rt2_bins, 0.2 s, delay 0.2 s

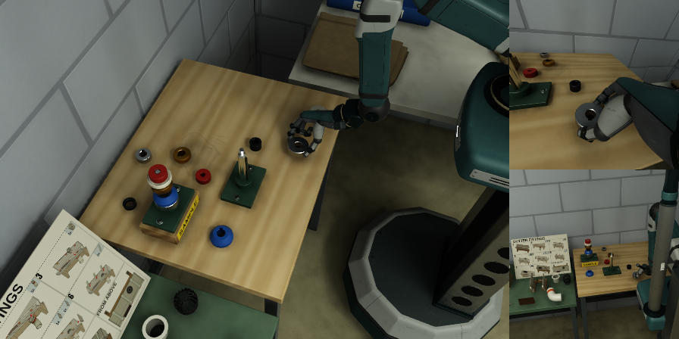R 505 94 30, 28 50 -82, 87 -50 0, 33, tips 15 13 125, 14 78 125, 6 45 65. Camera 299 850 1031, 23 -52 -82, -92 -39 -2

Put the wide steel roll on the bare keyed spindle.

0 139 146 160 127 128 136 205 128 128 128 128 128 128 128 128 128
